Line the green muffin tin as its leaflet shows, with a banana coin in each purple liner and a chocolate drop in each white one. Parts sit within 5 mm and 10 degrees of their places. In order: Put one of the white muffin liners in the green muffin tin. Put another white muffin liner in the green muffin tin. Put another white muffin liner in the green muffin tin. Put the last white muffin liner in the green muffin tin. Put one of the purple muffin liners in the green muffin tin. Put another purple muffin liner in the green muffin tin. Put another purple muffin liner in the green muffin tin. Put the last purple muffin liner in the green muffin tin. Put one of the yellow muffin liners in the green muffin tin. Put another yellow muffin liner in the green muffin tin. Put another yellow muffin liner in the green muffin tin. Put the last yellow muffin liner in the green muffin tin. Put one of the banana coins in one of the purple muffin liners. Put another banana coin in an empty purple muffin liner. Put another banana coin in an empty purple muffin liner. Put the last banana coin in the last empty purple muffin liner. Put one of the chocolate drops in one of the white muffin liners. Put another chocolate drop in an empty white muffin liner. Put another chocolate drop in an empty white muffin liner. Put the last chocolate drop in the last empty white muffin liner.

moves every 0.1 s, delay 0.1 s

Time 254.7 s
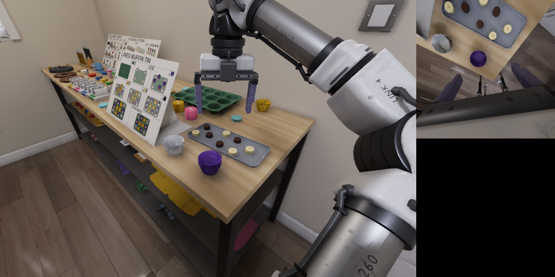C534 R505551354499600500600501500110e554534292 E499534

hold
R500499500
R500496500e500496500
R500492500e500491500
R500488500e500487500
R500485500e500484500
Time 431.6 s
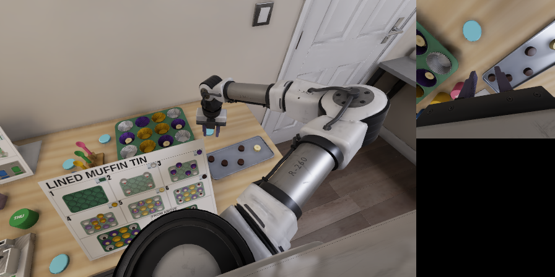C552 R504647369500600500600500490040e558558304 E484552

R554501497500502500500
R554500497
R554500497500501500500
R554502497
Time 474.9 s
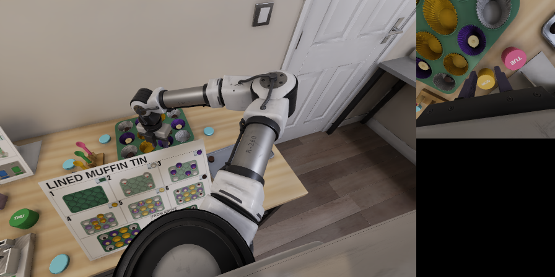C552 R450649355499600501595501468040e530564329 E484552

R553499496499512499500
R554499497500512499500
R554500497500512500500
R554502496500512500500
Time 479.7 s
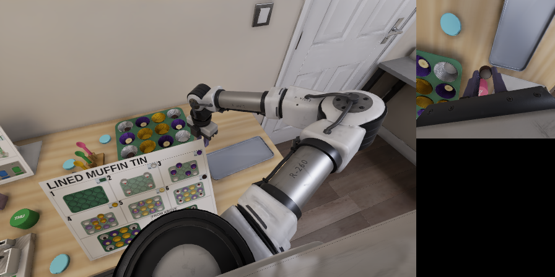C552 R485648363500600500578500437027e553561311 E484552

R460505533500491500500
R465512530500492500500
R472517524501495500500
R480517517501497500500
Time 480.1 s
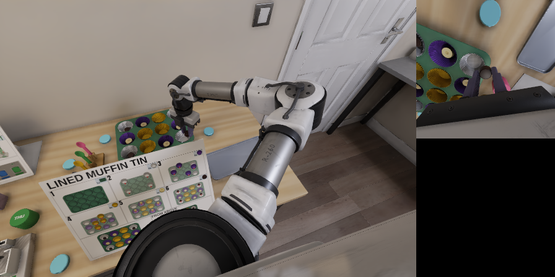C552 R470652376500600500584499446027e539567325 E484552

R487514511
R493509507
R496505504
R498502502
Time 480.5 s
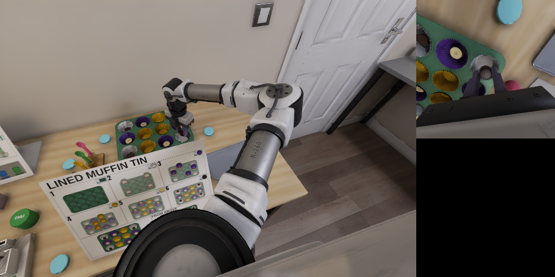C552 R466656379501600500585499447027e534570328 E484552

hold
hold
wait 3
R500506500
R500512499
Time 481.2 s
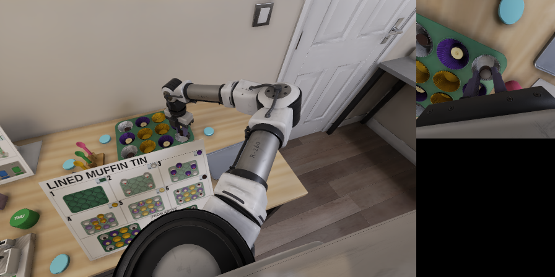C552 R466658380500600500585500447027e534571328 E484552

R500517499
R500518500
R500514500
R500509500
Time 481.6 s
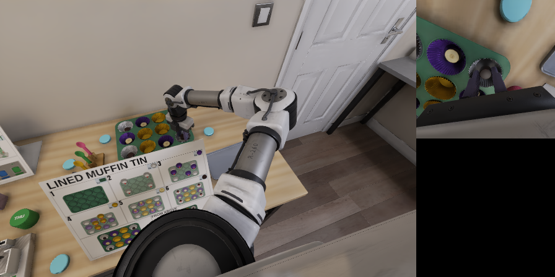C552 R466664380500600500585500447027e533575329 E484552

R500505500
R500503500500500501503
hold
hold
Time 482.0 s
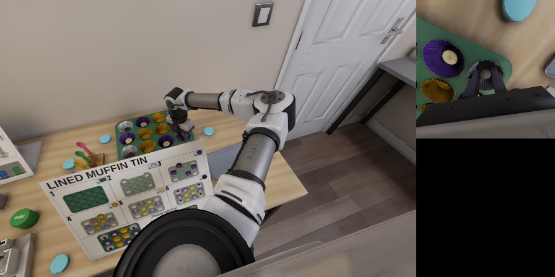C552 R466666380500600500585500447027e533576329 E484552

hold
R500500500500500500497
hold
hold
hold
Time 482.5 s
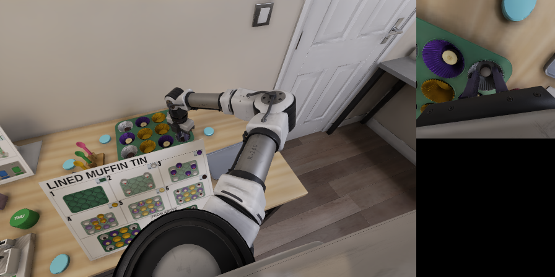C552 R466666380500600500585501447027e533576329 E484552

hold
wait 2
R500493499
R500485499
R498477499
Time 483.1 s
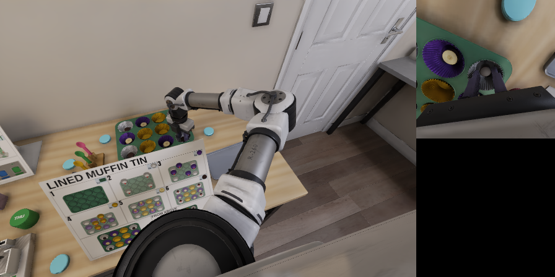C552 R466664379500600500585501447027e534574328 E484552

R494473499
R485471497
R476470494500500499540
R466470491500499499540
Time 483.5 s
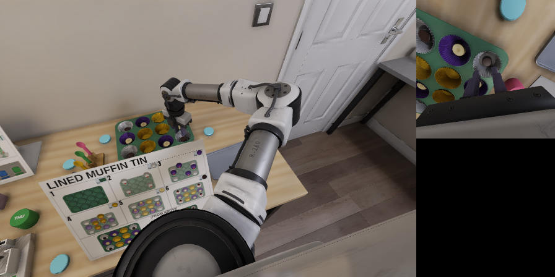C552 R461652379500600500585501447027e531568329 E484552

R460469490500500500540
R458470490499500500540
R459470490500500500540
R458471489500500500540
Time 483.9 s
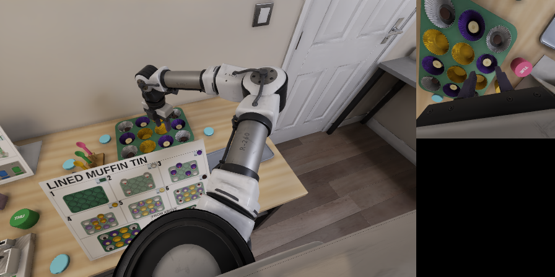C552 R446640375500600500585500448049e523563332 E484552

R459471489500500500540
R462473491500500500532
R466477492
R473484494
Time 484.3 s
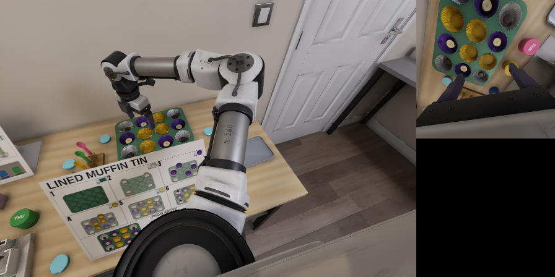C552 R427627370501600500585500447110e507556336 E484552

R481490495
R488494497
R494497498500500501500
R497499499
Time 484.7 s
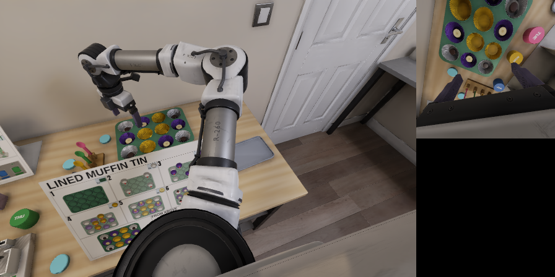C552 R419622368500600500585500447110e503555336 E484552

hold
hold
hold
hold
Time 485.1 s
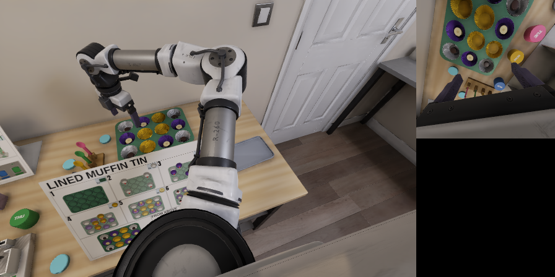C552 R419622368500600500585500447110e503555336 E484552

hold
hold
hold
hold
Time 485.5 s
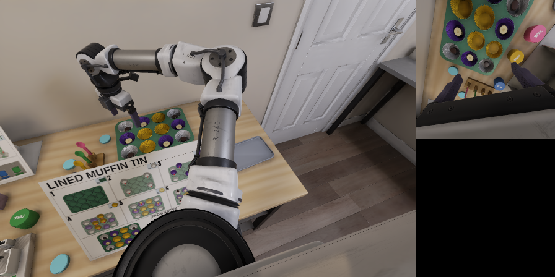C552 R419622368500600500585500447110e503555336 E484552

hold
hold
hold
hold
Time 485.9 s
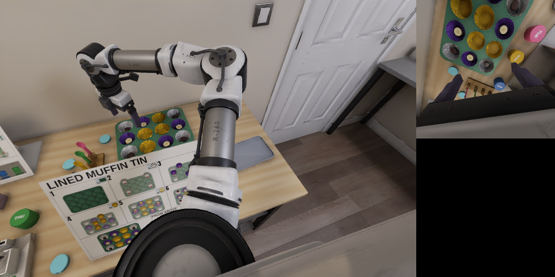C552 R419622368500600500585500447110e503555336 E484552

done
